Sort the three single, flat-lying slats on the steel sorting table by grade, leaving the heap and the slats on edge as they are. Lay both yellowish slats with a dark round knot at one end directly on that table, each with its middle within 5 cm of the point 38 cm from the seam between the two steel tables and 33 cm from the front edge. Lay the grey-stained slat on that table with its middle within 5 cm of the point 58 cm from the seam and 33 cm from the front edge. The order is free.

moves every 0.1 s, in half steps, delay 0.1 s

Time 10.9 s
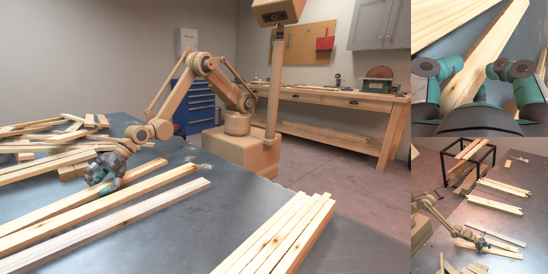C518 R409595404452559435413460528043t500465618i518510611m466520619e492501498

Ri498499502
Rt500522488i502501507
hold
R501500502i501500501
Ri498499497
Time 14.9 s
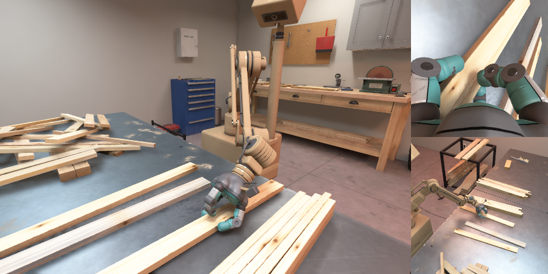C518 R504594365438559448422459548034t500466618i507504605m466520619e541501477

Rm532483477
Rm532483477
Rm532483477
R498498501500502500500t500517491m526487484
Rt500506497m510495496
Rt500499500m501500500
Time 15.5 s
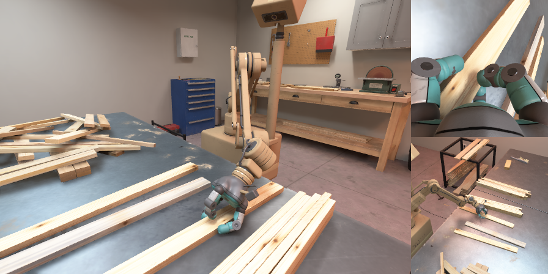C518 R504595365437559449422459548034t500466618i507504605m466520619e541502476

Ri501500500m499500500
R500498500
Rt500500499i502501501
Rt500497500i507504504m498501500
Rt500494501i514508509m496502500
Rt500493501i520512511m496503500
Ri521512510
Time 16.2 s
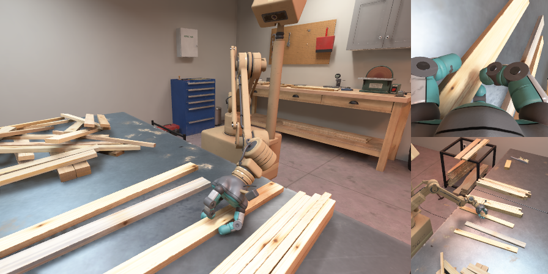C518 R504594365437559449423459548043t500461618i512507608m463521619e541502476

Rt500499500i517510507m499501500
R501498502i512507504
Rt500500501i508505503
R500496500t500499500i504502501m501499500
Rt500503499i497498499m505497499
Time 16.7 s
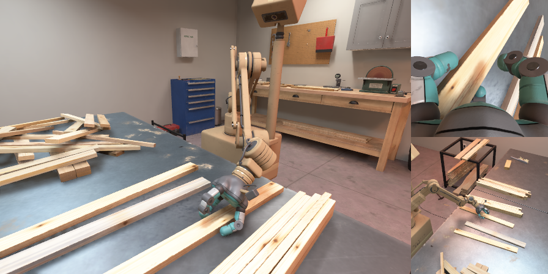C518 R504594365437559449423459548064t500457619i534519619m461523619e541502476

Rt500501500i501501500m501500500
Rt500499500
Rt500503500i497498499m504498499
Rt500500501i502501501m501499501
R501494502t500497501i504502501m499501501
R499474503i505503501
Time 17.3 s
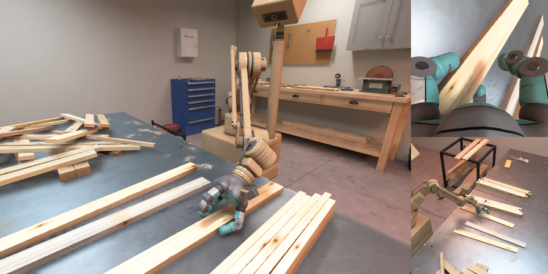C518 R504594365437559449423459548061t500459619i534519619m464521619e541502476

R493454504t500497500
R472442515500498500500
R449440527
R424460541500496500500
R412484548
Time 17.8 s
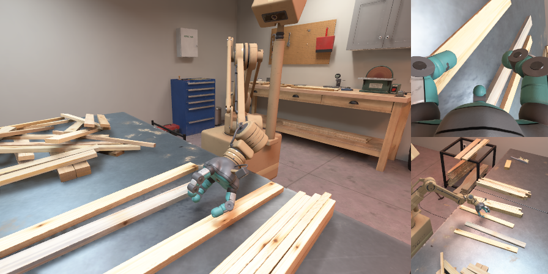C518 R496581369438559448422459547068t500455620i538522620m462522620e539493483

R404498551500496500500
R405498552500494500500
R405498552
R405498552498496501500
R404498551500496500500
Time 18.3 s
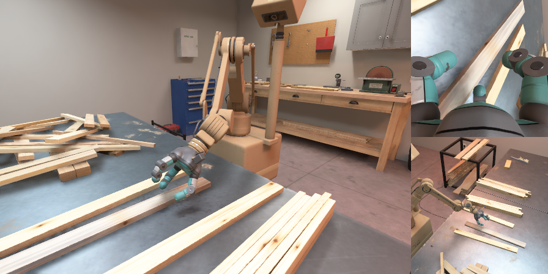C518 R471580383440559446420459544068t500455620i538522620m462522620e527487491

R404498553500496500500
R407498551500496500500
R412498548500496500500
R424500541500496500500
R437502535
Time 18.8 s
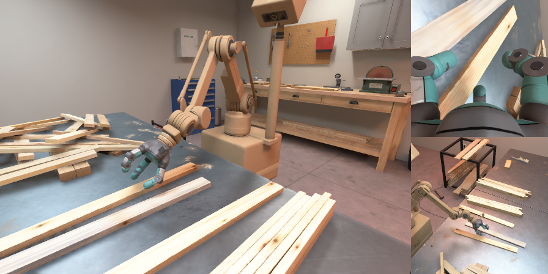C518 R446580396443559443418460541068t500455620i538522620m462522620e516485497

R457512525500498500500
R476522515
R490518506
hold
hold
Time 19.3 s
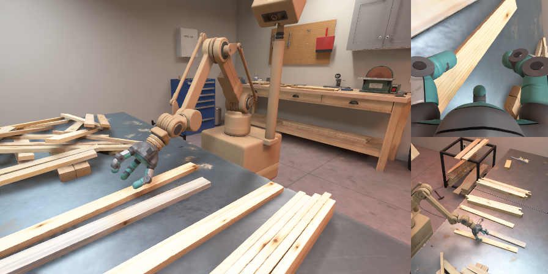C518 R437584401444559442417460539068t500455620i538522620m462522620e510487499

R502498499
hold
hold
R494512494
R487528487
R487538487
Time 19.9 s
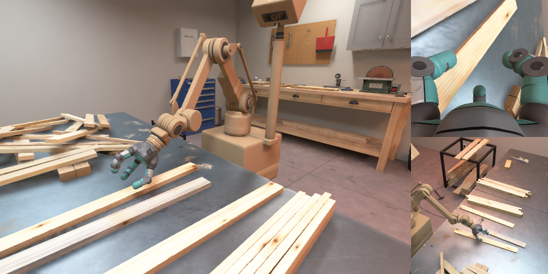C518 R437585400444559442417460539068t500455620i539522620m462522620e509488498

R492538491
R497530495
R499524498
R501512502
hold
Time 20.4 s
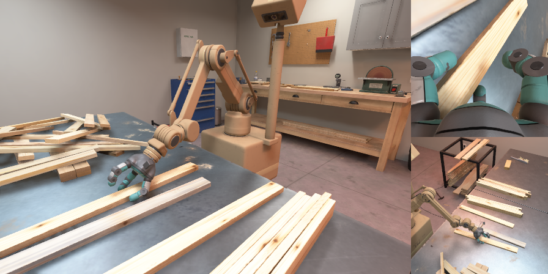C518 R435594398444559442417460539068t500455620i539522620m462522620e506494493

hold
R500500500
Rt500502500i498499500m502499500
Rt500505500i495497500m505497500
Rt500508500i492495500m508495500
R500500500t500511500i490494500m510494500
Rt500508500i494496499m502499499
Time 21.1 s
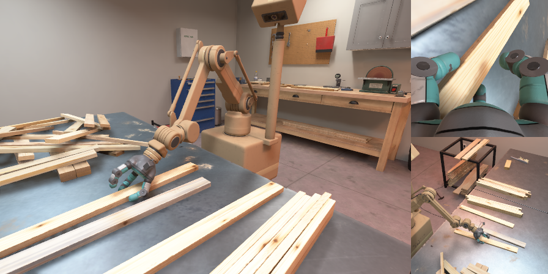C518 R435594398444559442417460539058t500461620i534520620m465520620e506495493

Rt500508496i489494494m513493493
Rt500517490i480489485m524486483
Rt500523485i475486478m532482474
Ri481489484m530483477
Rt500524486i489494493m532482476
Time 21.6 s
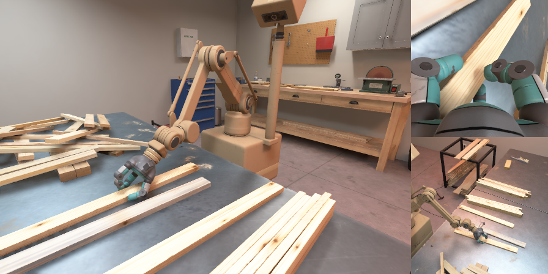C518 R435595398444559442417460539038t500465618i512507606m467519619e506495493

Rt500523487i499499503
R501500502i502501506
hold
Ri500500501
R500496500i499499498
R500484500
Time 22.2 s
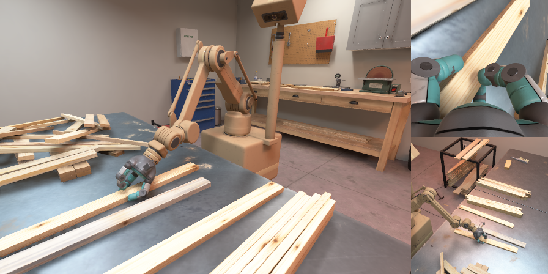C518 R435595398444559442417460539034t500465618i508505607m467519619e506495492

R501470502
R501460502
R501454502i500500501
R500456500
R501462502
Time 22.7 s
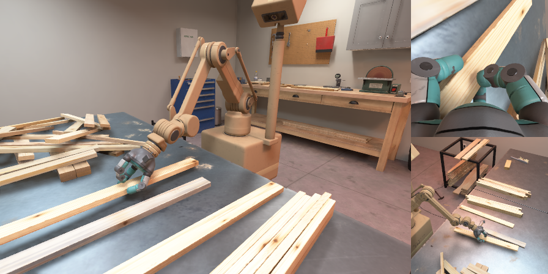C518 R435587398444559442417460539033t500465618i507504605m467519619e508490496

R501478502
hold
R500498500
hold
R504498500
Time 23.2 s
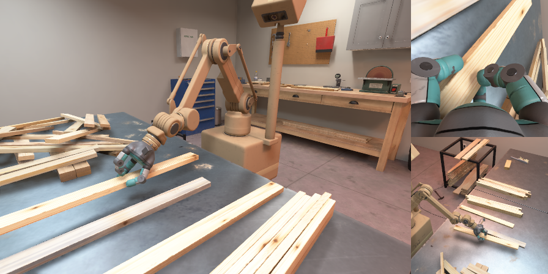C518 R435582398444559442417460539034t500465618i507504606m467519619e509488498

R525496494500502500500
R549494488
R573490480500504500500
R587490476500504500500
R594490474500506500500
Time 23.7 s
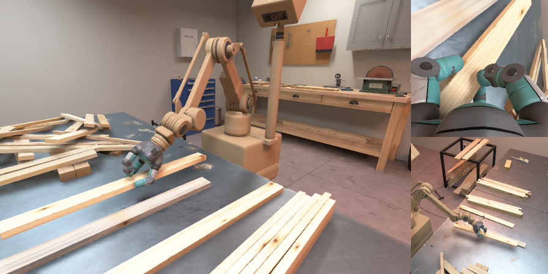C518 R444581395443559443418460541034t500465618i507504606m467519619e514486497

R597492474500506500500i500500499m532483475
R599496473500504500500m532483475
R599500473500504500500m532483475
R596504473500506500500m532483475
R594508474500506500500m532483475
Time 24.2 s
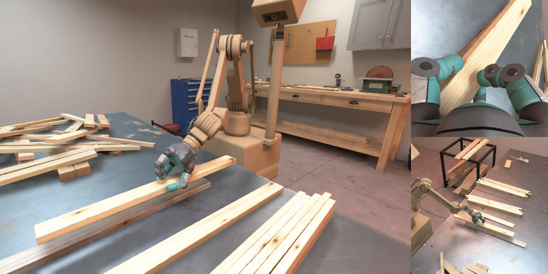C518 R471580388440559446420460545033t500465618i507504605m467519619e526484494

R581520478500504500500m532483475
R561534485500502500500m533483475
R534546490m533483475
R512548497i500500501m533483475
R500540500m533483475
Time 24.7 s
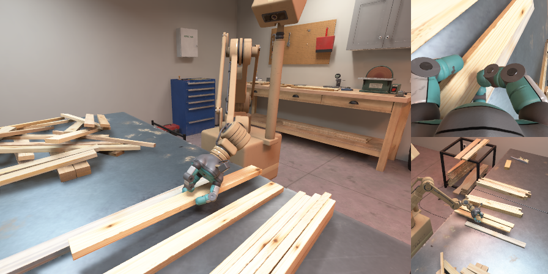C518 R489588383438559448422459547033t500465618i507504605m467519619e534490487

R501528502m533483475
R501514502i500500499m533483475
Rm533483475
Rm533483475
Rm533483475
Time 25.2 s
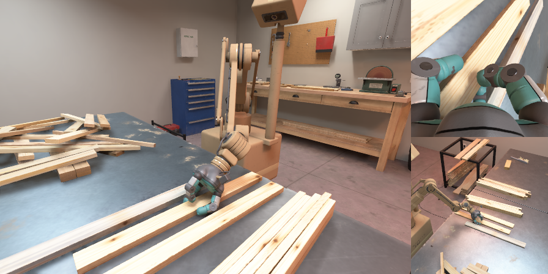C518 R490595383438559448422459547033t500465618i507504606m467519619e534494483

Rt500518491i500500501m527487483
Rt500506497m510495496
Rt500499500i501500500m501500500
Rm499500500
Ri501501500
Rt500500499
Rt500497500i506504504m498501500
Rt500494501i514508509m496502500
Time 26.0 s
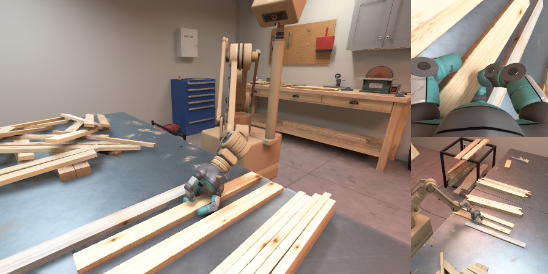C518 R490595383438559448422459547038t500462618i508504605m465520620e534494483

Rt500493501i521512511m496503500
Ri521512511m496502500
Rt500494501i517510507m496502500
Ri512507504
Rt500494501
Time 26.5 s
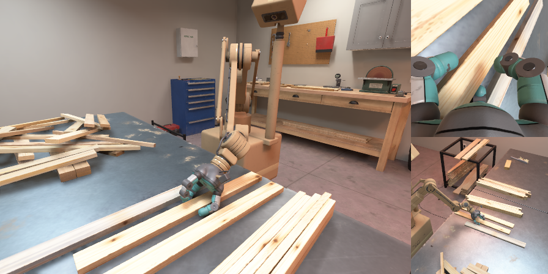C518 R490594383438559448422459547060t500457619i530517618m462522619e534493483

R500500500i505503501
Rt500500501m502499500
R500498500t500503500i496498499m506497499
R500498500499500498500t500509498i489494496m513493496
R498494501491500494500t500514495i482490492m518489492
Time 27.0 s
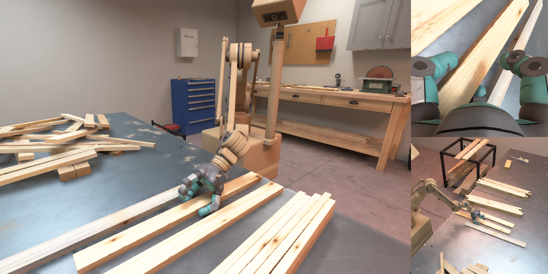C518 R490594383438559448422460547062t500458619i534520619m463521619e534493483

R496488505482500486500t500499501i504502501m499501501
R495486508476500480500
R495486508475500478500t500496502m495503503
R500490500479500482500m497502501
R506494491486500490500t500499500m499501500
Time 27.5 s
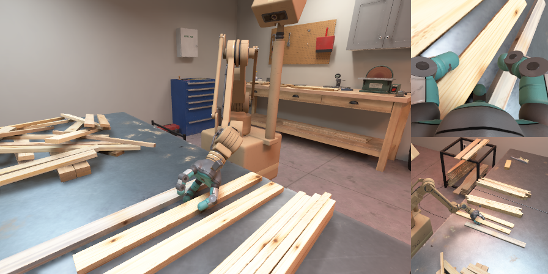C518 R489591384447557437417481553061t500458620i534520619m464521620e531490487

R516498480494500494500
R523498473
R523500473
R519500478m502499500
R510498486
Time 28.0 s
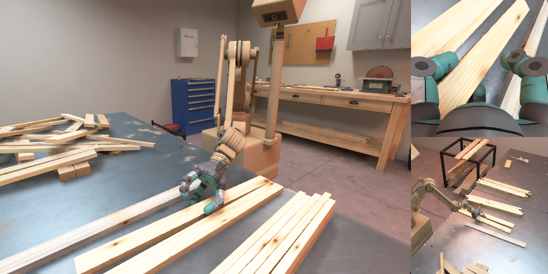C518 R493591378449557435417487554064t500458620i536521619m463522620e533491486

R504498495
hold
Rm501499499
R500496500t500499500i502501500m500500499
R497478502t500498499i503502500m498501499
R489460505t500498500m497502500
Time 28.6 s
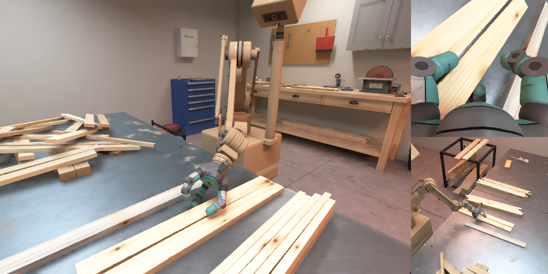C518 R494591377449557435417487554063t500457620i536521619m464521619e533491485

R465452505503500505500
R440456498507500507500
R416472494511498510500
R405490491512498511500
R398498488513500513500
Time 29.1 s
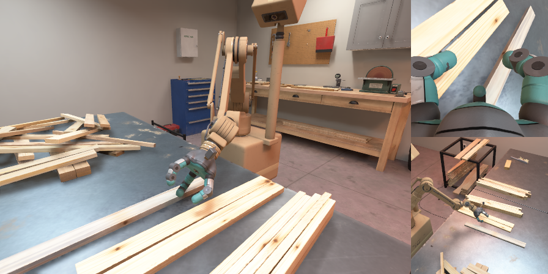C518 R485581377447557437417482553069t500455620i539522619m461522619e529487490

R399498490515500512500
R403498492514498510500
R410498493511498510500
R424498491509500511500
R439500493509500511500
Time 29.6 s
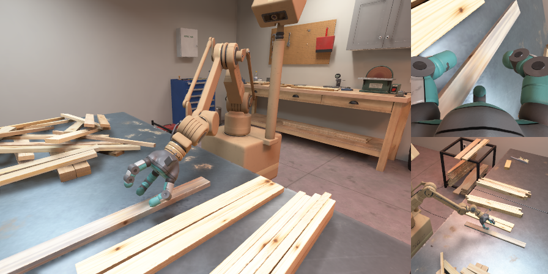C518 R455580374442559444419465548069t500455620i539523619m461522619e519493487

R459512495506500506500
R476522499
R490518499
hold
hold
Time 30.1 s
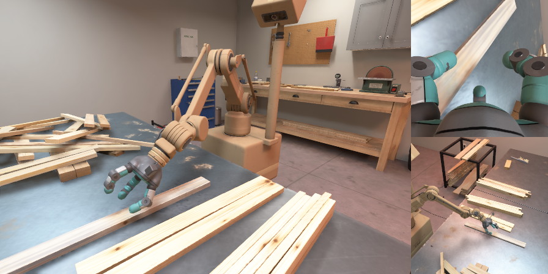C518 R445584373439559447421460546069t500455620i539523619m461522619e514499484

R501498502
R498500501
R493512497
R487526491500498500500
R487534491
R491536494
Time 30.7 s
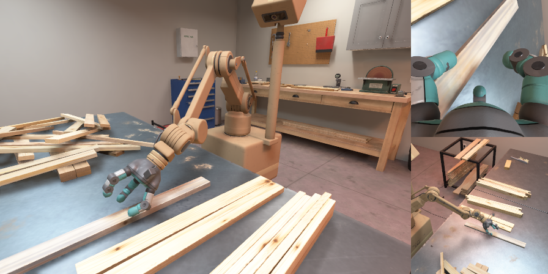C518 R444587372439559447421460546069t500455620i539523619m461522619e513501483

R496532498
R500524500
R501512502
hold
hold
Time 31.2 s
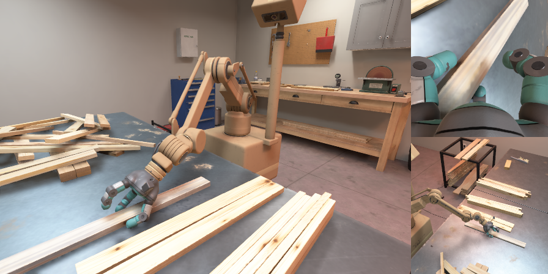C518 R443594371439559447421460546069t500456620i539523619m461522619e512506480

hold
Rt500504500i497498500m503498500
Rt500507500i494497500m506497500
Rt500510500i492495500m509495500
Rt500512500i490494500m510494500
Rt500502500m501500500
Rt500509495i490494495m512493494
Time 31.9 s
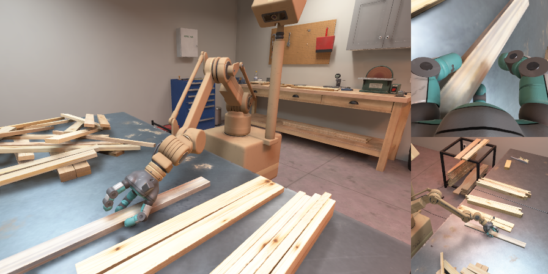C518 R443594371439559447421460546056t500463620i533519619m466520620e512507480

Rt500519489i481489487m524486484
Rt500525483i476486478m531482475
R500498500t500524485i482489483m530483476
Rt500525485i489494492m532482475
Rt500524487i499500504m532482476
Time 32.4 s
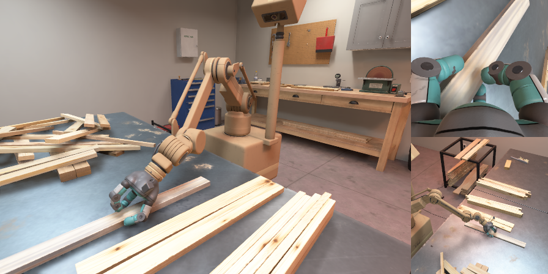C518 R443595371439559447421460546036t500466618i509505604m466520619e512507480

R501498502i503502508
Ri503502505
Rt500524486i500500499
R501492502
R501478502
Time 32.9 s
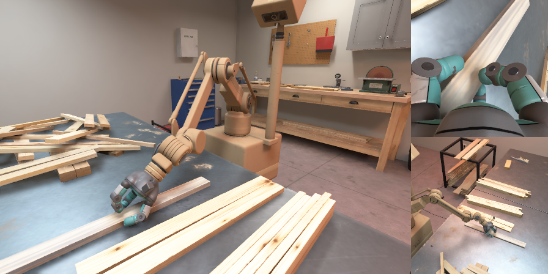C518 R443595371439559447421460545035t500466619i509505607m466519619e512507480

R500464500
R500454500
R501452502
R501458502i500500501m532482475
R501470502
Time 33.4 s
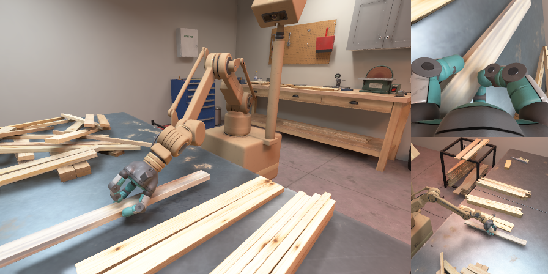C518 R443586371439559447421460546034t500466619i508505605m466520619e513502483

hold
hold
hold
R514494522
R530490545i499500499m533483475
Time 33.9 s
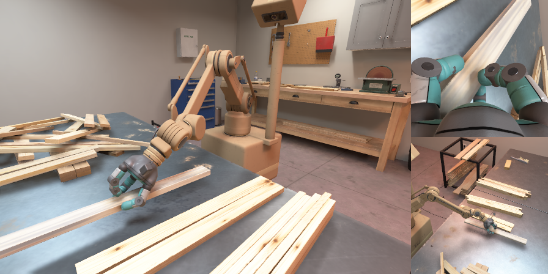C518 R443582371439559447421460546034t500466619i508505606m466519619e513500484

R543486565500502500500m533483475
R551488574m533483475
R556492581500502500500m533483475
R556496585500504500500m533483475
R556500585m533483475
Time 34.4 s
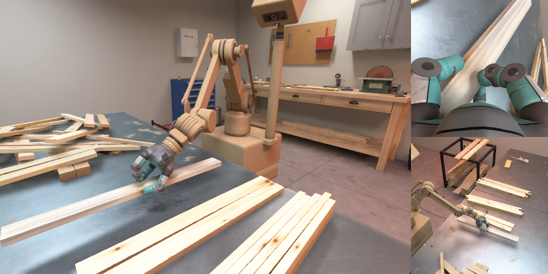C518 R454580388439559447421460546034t500466619i507504605m466519619e519487493

R556508581m533483475
R548522569502502499500m533483475
R535536551m533483475
R518546529500502500500m533483475
R507548512m533483475
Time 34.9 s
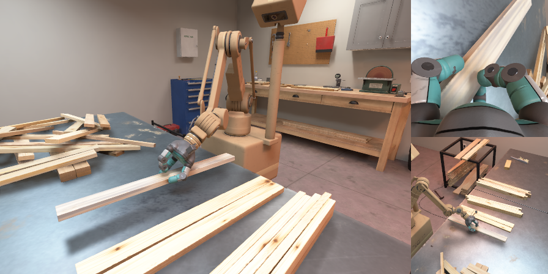C518 R467585407438559448422460548034t500466619i507504605m466519619e524481499

R501542502m533483475
R501530502m533483475
R501514502m533483475
Rm533483475
Rm533483475
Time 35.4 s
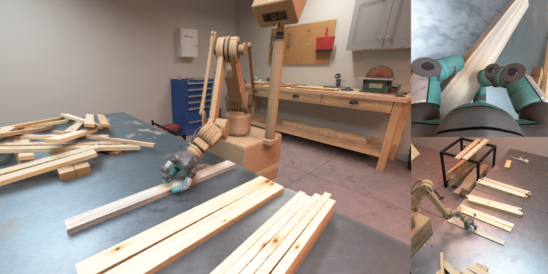C518 R468595409437558448422459548034t500466619i507504605m466519619e522486493

Rm533484475
R500500500t500518490m527486483
R500498500t500507497m511495496
Rt500499500m501500500
Ri501500500m499500500
hold
Rt500501500i502501501
Rt500498500i506503504m498501500
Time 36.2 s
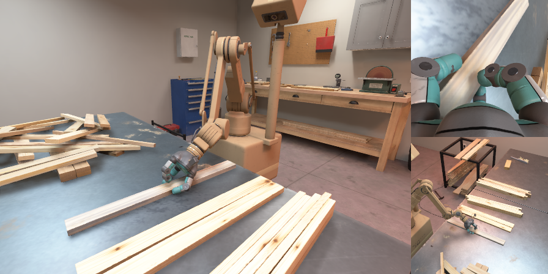C518 R468594409437559449422459548038t500463619i508504605m465520620e523486493

Rt500494500i513508508m495503500
Rt500493500i520512511m495503500
Ri521512510
Rt500499500i517510507m499501500
Ri512507504
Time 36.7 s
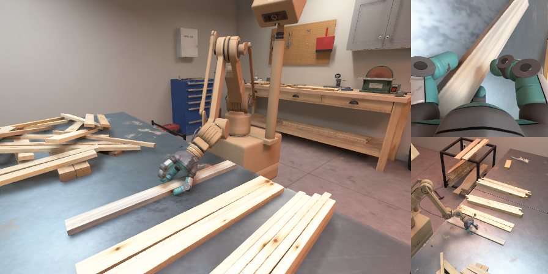C518 R468594409437559449422459548058t500457619i526515616m461523619e523486493

hold
Ri505503501m501500500
R500498500i502501501
R500496500t500503499i497498499m505497499
Rt500507498i492495497m509495497
